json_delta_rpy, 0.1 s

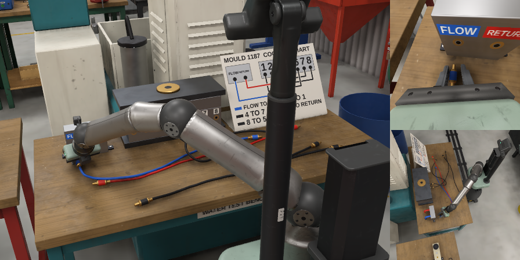R 645 512 19, 67 15 -72, 20 -98 -1, 28. Camera -699 523 774, 85 -28 -46, -32 -95 -3

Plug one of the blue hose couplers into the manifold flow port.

{"arm": {"position": {"x": 0.0, "y": 0.1, "z": 0.0}}}
